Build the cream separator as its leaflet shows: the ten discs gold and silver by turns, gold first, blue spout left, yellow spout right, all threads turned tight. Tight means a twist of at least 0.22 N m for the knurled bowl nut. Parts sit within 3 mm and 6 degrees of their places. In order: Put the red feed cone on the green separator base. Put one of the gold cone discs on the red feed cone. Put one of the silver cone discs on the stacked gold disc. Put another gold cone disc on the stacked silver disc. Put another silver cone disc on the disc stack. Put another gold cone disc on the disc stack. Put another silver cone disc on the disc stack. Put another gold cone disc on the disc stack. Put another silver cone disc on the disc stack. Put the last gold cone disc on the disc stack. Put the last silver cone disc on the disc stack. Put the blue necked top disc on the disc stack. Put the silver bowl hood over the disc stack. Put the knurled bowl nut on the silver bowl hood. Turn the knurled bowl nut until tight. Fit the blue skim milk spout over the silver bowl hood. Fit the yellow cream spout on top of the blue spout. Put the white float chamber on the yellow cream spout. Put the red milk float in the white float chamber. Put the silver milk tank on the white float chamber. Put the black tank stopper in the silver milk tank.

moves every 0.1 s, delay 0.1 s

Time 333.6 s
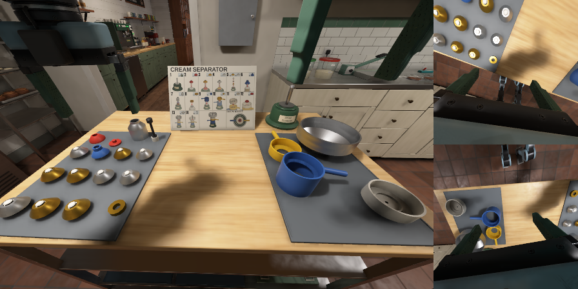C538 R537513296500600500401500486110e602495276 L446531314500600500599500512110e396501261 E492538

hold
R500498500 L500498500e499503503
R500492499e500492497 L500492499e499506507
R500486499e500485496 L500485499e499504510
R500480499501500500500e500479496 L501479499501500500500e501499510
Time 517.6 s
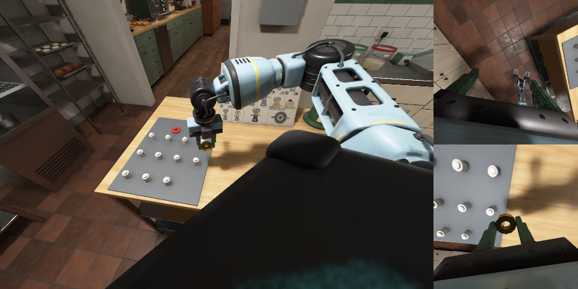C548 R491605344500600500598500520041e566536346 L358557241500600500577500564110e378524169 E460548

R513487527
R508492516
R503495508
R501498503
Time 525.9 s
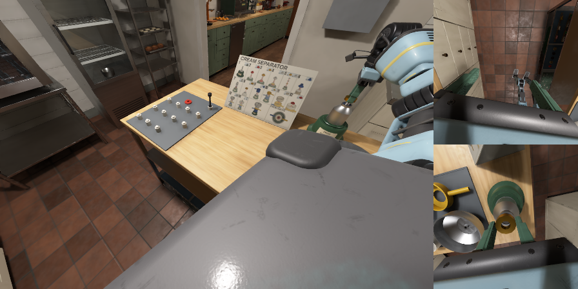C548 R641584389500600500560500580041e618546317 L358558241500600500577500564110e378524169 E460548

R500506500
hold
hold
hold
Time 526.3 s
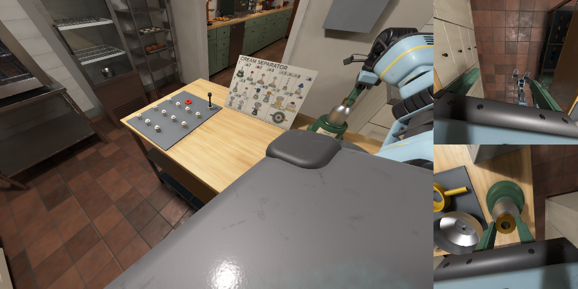C548 R641586389500600500560500580041e619547317 L358558241500600500577500564110e378524169 E460548

hold
R500500500500500500506
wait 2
R500501500
hold
R500501500
hold
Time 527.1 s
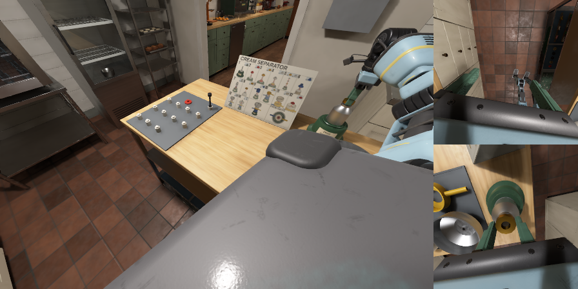C548 R641587389500600500560500580041e619547317 L358558241500600500577500564110e378524169 E460548

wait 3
R500502500500503500500
R500501500500517500500
R500501500501532500500
R500501500501539500500
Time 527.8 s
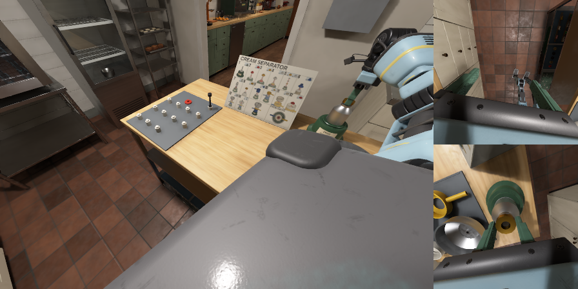C548 R641587389500600500573500569041e619546317 L358558241500600500577500564110e378524169 E460548

R500501500501540500500
R500501500500541499500
R500501499500541499500
R500501499501541499500
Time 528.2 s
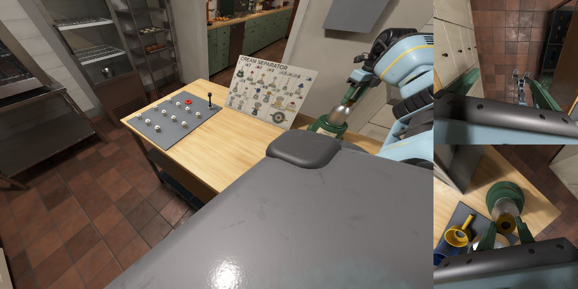C548 R641587389500600500599500515041e619546317 L358558241500600500577500564110e378524169 E460548

R500501499501540500500
R500501499500540500500
R500501500500541500500
R500501499500541500500
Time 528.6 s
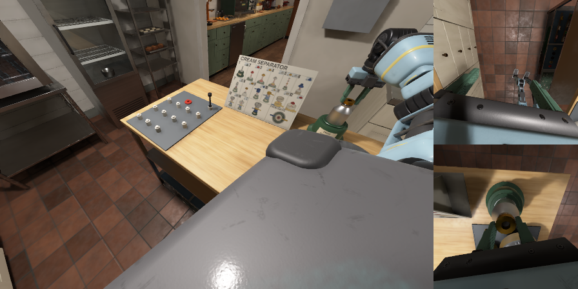C548 R641587389500600500586500450041e619546316 L358558241500600500577500564110e378524169 E460548

R500501499501541500500
R500501499501541500500
R500500499500540500500
R500500499500540500500
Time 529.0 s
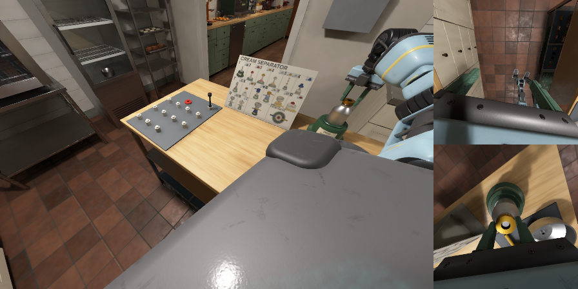C548 R641587389500600500549500413041e620546316 L358558241500600500577500564110e378524169 E460548

R500501499500541500500
R500501499500541500500
R500501499500540499500
R500501499501540499500
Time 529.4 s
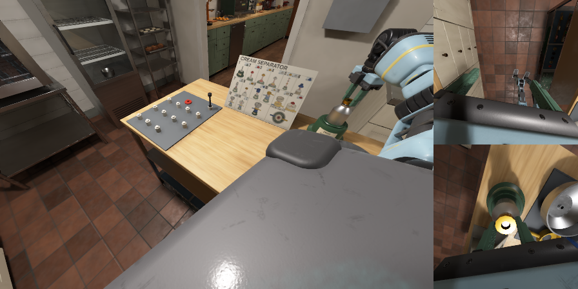C548 R641587389500600500490500400041e619545316 L358558241500600500577500564110e378524169 E460548

R500500499501541500500
R500500499501541500500
R500501499500540500500
R500501499500540500500
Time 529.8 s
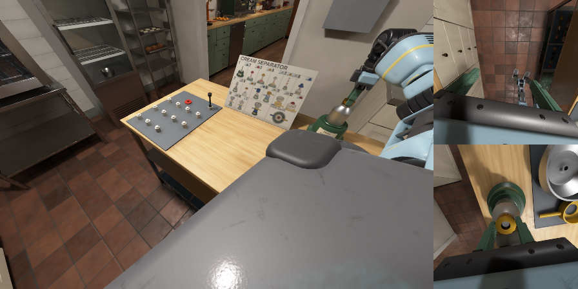C548 R641587389500600500435500424041e620545316 L358558241500600500577500564110e378524169 E460548

R500501499500541500500
R500500499501540500500
R500501499501540500500
R500501499500531500500
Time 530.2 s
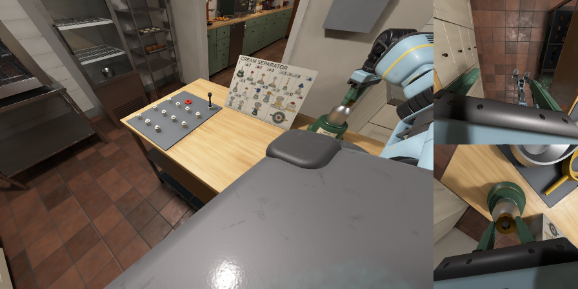C548 R641587389500600501403500474041e620545316 L358558241500600500577500564110e378524169 E460548

R500501499499515500500
hold
hold
R500500500500500500500
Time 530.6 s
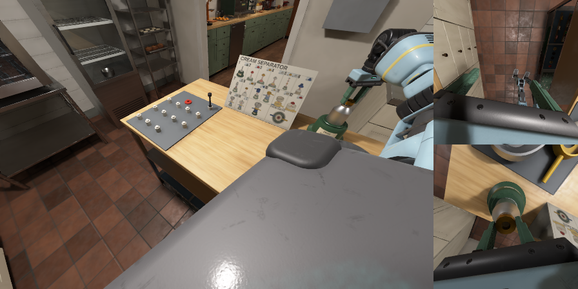C548 R641587389500600500400500495041e619545316 L358558241500600500577500564110e378524169 E460548

hold
hold
hold
R500500500500500500512
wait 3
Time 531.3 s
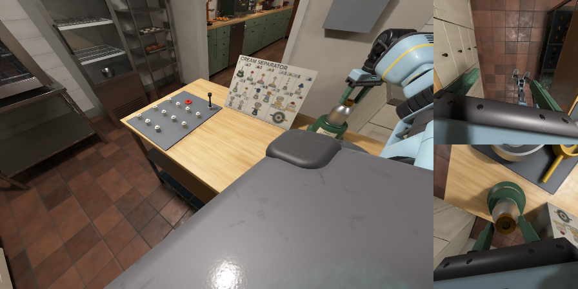C548 R641587389500600500400500496053e619545316 L358558241500600500577500564110e378524169 E460548

R500500500500498500500
R500500500500480500500
R500501499499458500500
R500501499499446500500
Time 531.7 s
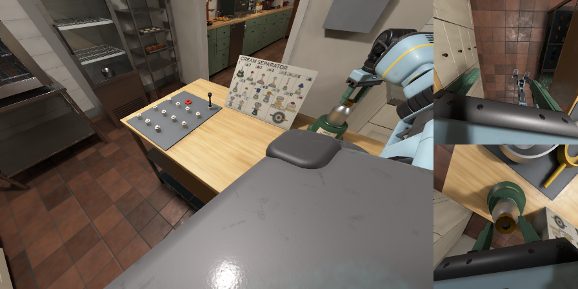C548 R641587389500600500403500475053e620545316 L358558241500600500577500564110e378524169 E460548

R500500500499442500500
R500500500499441500500
R500500500499441500500
R500500501499441500500
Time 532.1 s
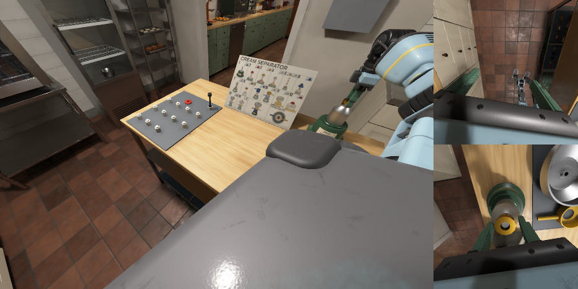C548 R641588389500600500456500410053e620544316 L358558241500600500577500564110e378524169 E460548

R500500501499441500500e500502501
R500500500499441501500
R500500500499440501500
R501500500499440500500
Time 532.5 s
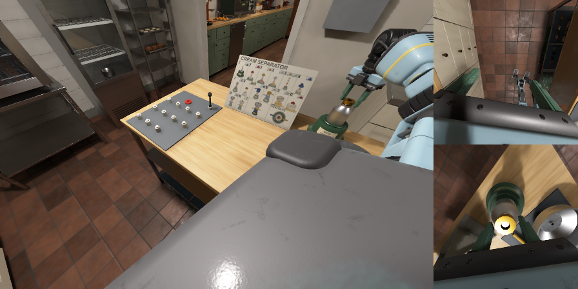C548 R641587389500600500542500409053e620544316 L358558241500600500577500564110e378524169 E460548

R500500500499441500500
R500500500499441500500
R500500500499441500500e501502501
R500500500499441501500
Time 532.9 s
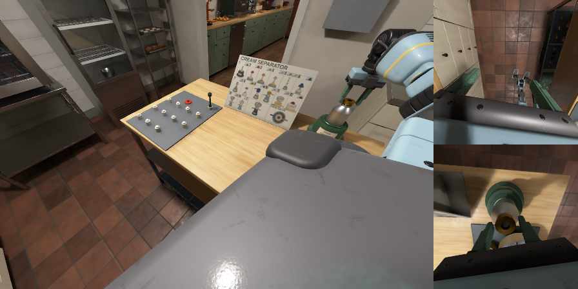C548 R642587389500600500597499476053e620543316 L358558241500600500577500564110e378524169 E460548

R499500501499441501500
R500500500499441500500
R500500500499441500500
R500500500499441500500
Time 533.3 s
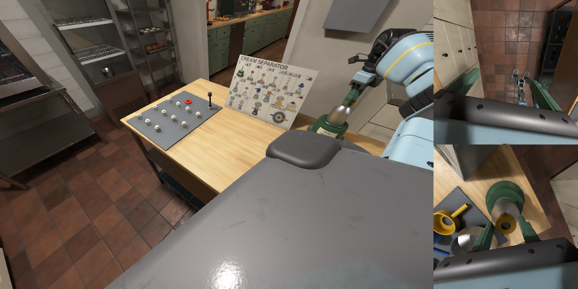C548 R641587389500600500580500560053e620544316 L358558241500600500577500564110e378524169 E460548

R500500500499441501500
R500500500499441501500e501503501
R500500500499441500500
R499500500499441500500
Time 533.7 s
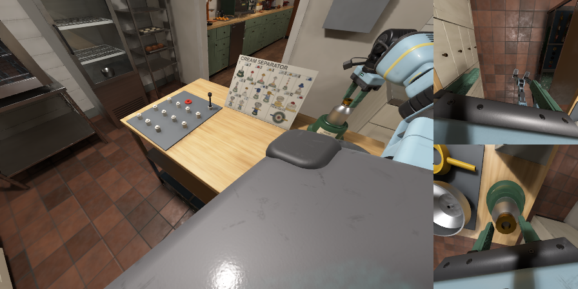C548 R641587389500600500504500600053e620544316 L358558241500600500577500564110e378525169 E460548

R500500499499441500500
R500499500499441500500
R500500500499441500485
R500500500499458500500
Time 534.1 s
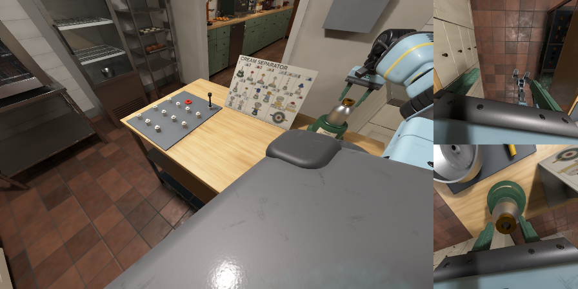C548 R641587389500600500425500566053e620544315 L358558241500600500577500564110e378524169 E460548

R500500500499482500500
hold
R500500500500501500500
R500500500500518500495
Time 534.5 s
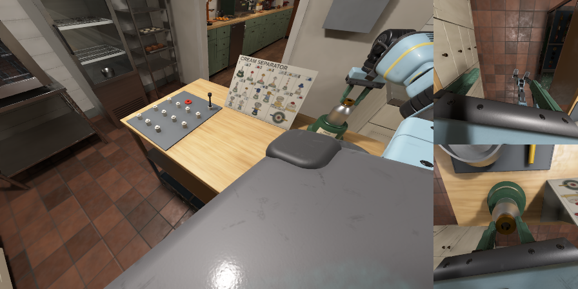C548 R641587389500600500410500544042e620543316 L358558241500600500577500564110e378524169 E460548

R500500500501542500500e500502501
R500500500501556500500
R501500500501559499500
R501500500501559500500
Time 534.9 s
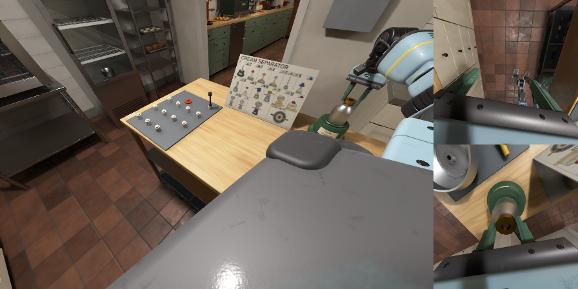C548 R642586389500600500453500588041e620543315 L358557240500600500577500564110e378524169 E460548

R501500500501559500500
R501500500501560499500e501502499
R501500500501560499500
R501500500502560499500
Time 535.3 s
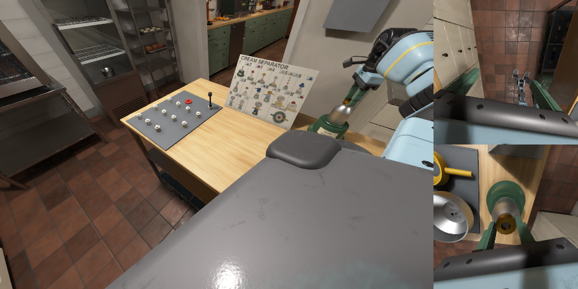C548 R641587389500600499539501592041e620543316 L358557241500600500577500564110e378524169 E460548

R501500499502559499500
R501500499501559499500
R501500499501559499500
R501500499501560499500e500503500 Le499500500
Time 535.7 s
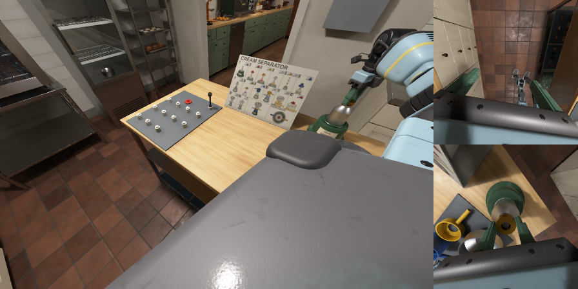C548 R641587389500600500596500528041e620543315 L358558241500600500577500564110e378524169 E460548

R501500499501560499500
R501500499501560499500
R500500499501559500500
R500500499500559500500
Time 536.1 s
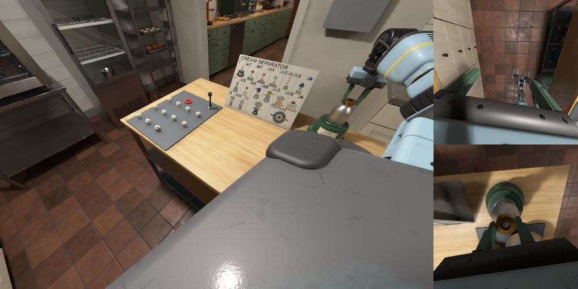C548 R642587389500600500582500442041e620544315 L358557240500600500577500564110e378524169 E460548

R500500499500559500500
R500500499501560500500
R500500499501560499500e501503499
R500500499501559499500
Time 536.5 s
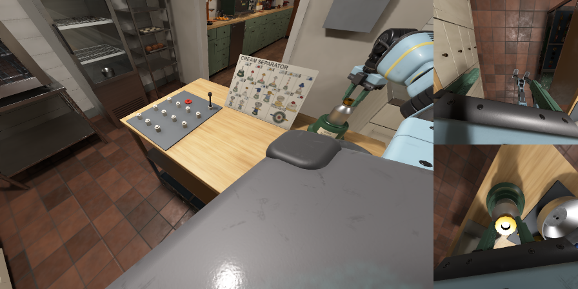C548 R642587389500600500507500400041e620543315 L358557240500600500577500564110e378524169 E460548

R500500499501559500500
R500500499501560500500
R500500499501560500500
R500500500501558499500
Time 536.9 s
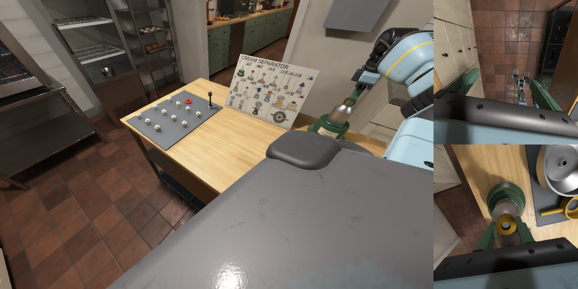C548 R642587388500600500427500432041e620543315 L358557240500600500577500564110e378524169 E460548

R500500500501556499500
R500500500501539499500
R500500500501517500500
R500500500500504500500
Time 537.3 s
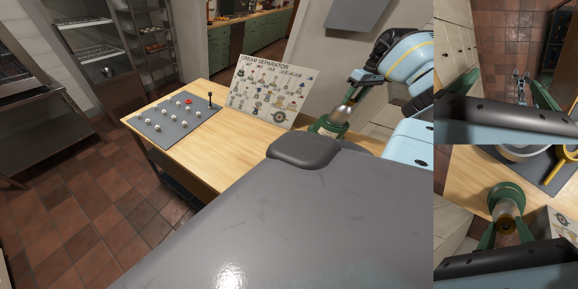C548 R642587389500600500400500492041e620543315 L358557240500600500577500564110e378524169 E460548

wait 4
R500499500
hold
hold
R500499500500500500512
hold
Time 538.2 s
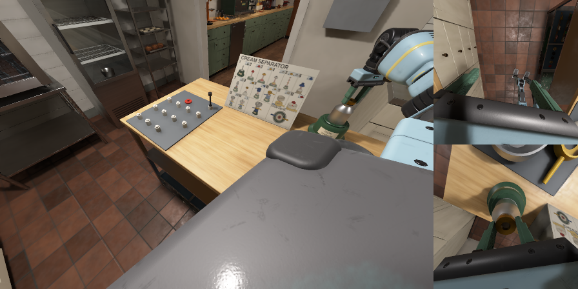C548 R642587388500600500400500493041e620543315 L358557240500600500577500564110e378524169 E460548

hold
hold
R500500500500493499500
R500500500500470500500
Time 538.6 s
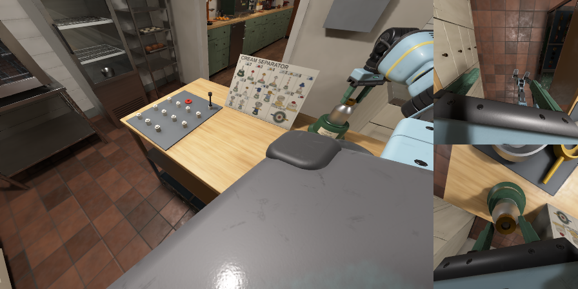C548 R642587389500600500400500492053e620543315 L358557240500600500577500564110e378524169 E460548

R500500500499450500500
R500500500499443500500
R500500500499441500500
R501500500499441500500
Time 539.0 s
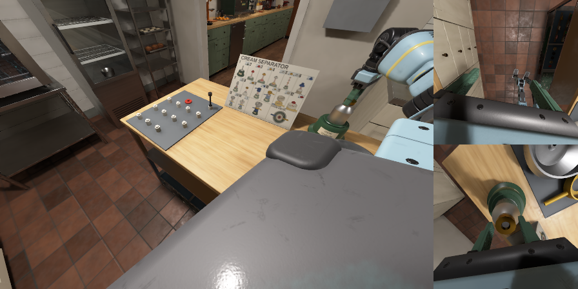C548 R642587389500600500423500436053e620542315 L358557240500600500577500564110e378524169 E460548

R500500500499441501500
R500500501499441501500e499503502
R500500501499441500500
R500499500499441500500
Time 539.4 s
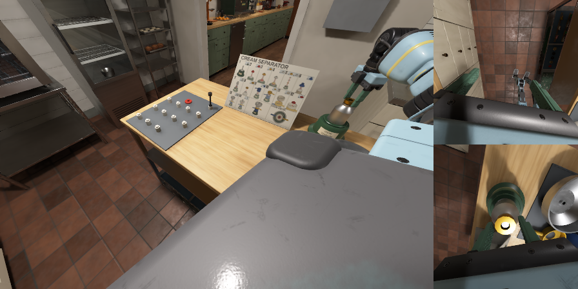C548 R642587389500600500500500400053e620542315 L358557240500600500577500564110e378524169 E460548

R500500500499441500500
R500500500499441500500
R500500500499442500500
R500500500499441500500
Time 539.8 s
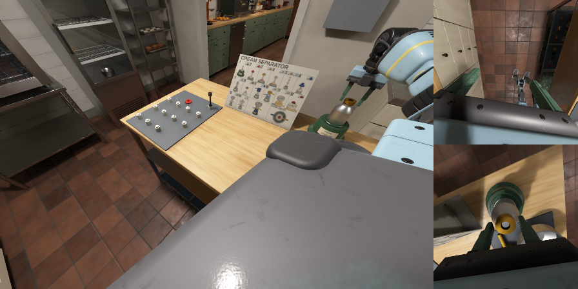C548 R642587389500600500578500437053e620542315 L358557240500600500577500564110e378524169 E460548

R500500500499441501500
R500500500499441501500e500503501
R500500500499441500500
R500500501499441500500
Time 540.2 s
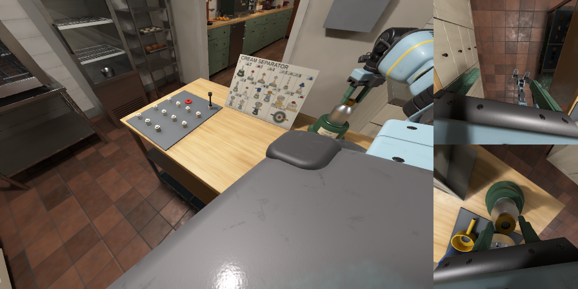C548 R642587389500600500595500531053e620542315 L358557240500600500577500564110e378524169 E460548

R500500500499441500500
R499500500499441501500
R500500500499441501500
R500500500499441500500
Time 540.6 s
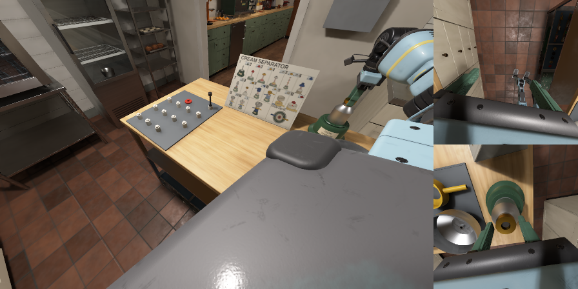C548 R642587389500600500546500589053e620542315 L359557240500600500577500564110e378524169 E460548

R500500500499441500500e501503500
R500500500499441500500
R500500500499441500500
R500500499498441500500
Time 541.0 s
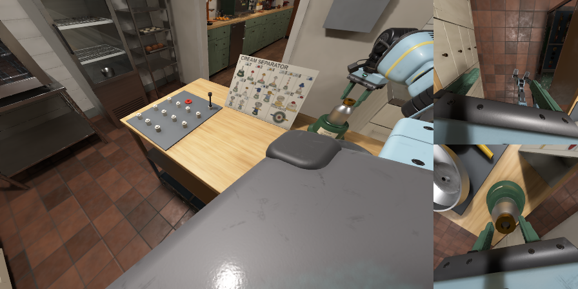C548 R641587389500600500461500592053e620543315 L358557240500600500577500564110e378524169 E460548

R500499500499448501485
R500500500499470500500
hold
R500500500500499500500
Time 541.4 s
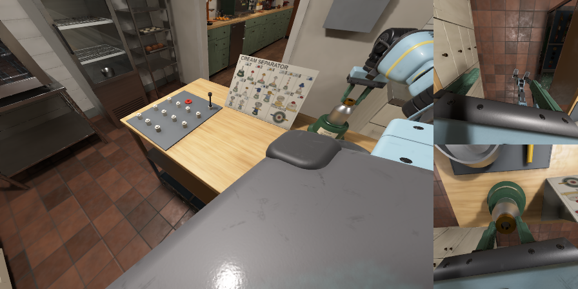C548 R642587389500600500411500545041e620542315 L358557240500600500577500564110e378524169 E460548

R500500500500508500500
R500500500501530500496
R500500500501550500500
R500500500501558500500
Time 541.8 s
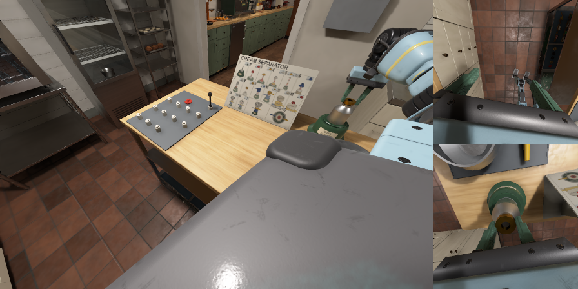C548 R642587389500600500420500560041e620542315 L358557240500600500577500564110e378524169 E460548

R500500500501559500500e500503501
R500500501501559499500
R500500500501559499500
R501500500502559500500
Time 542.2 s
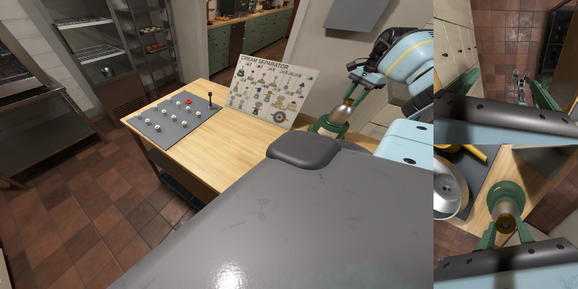C548 R642586389500600499496501600041e620542316 L358557240500600500577500564110e378524169 E460548

R501500500502559500500
R501500500501559499500
R501500500501560499500
R501500500501560499500
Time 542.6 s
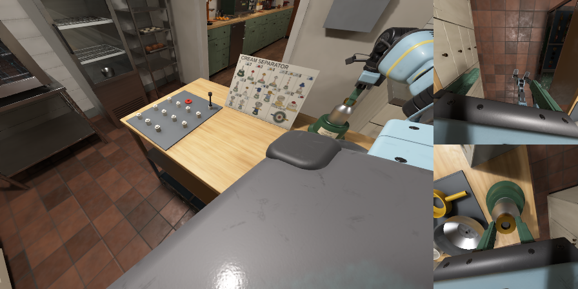C548 R642587389499600500574501567041e620542315 L358557240500600500577500564110e378524169 E460548

R501500500501559499500e501504500
R501500500501560499500
R500500500501559499500
R501500500501559499500
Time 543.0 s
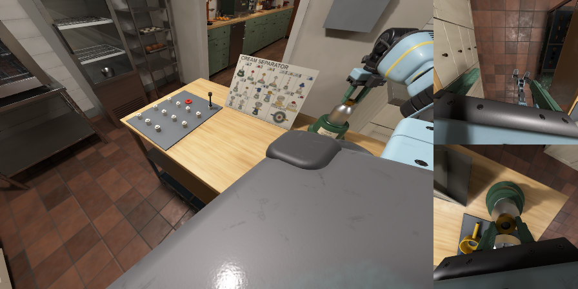C548 R642587389499600500599501484041e620543316 L358557240500600500577500564110e378524169 E460548

R500500500501559499500
R500501500501560499500
R500501499501560500500
R500500499501560500500
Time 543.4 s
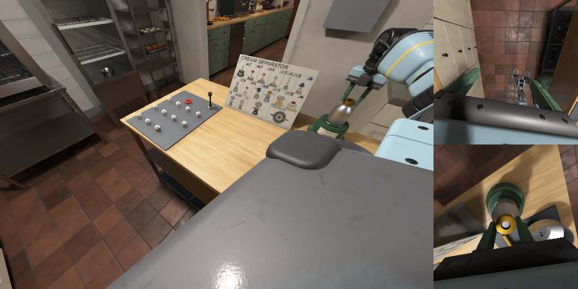C548 R642587389500600500550500413041e620542315 L358557240500600500577500564110e378524169 E460548

R500500500501559500500
R500500500501559500500e500504501
R500500500501559500500
R500500500501559500500
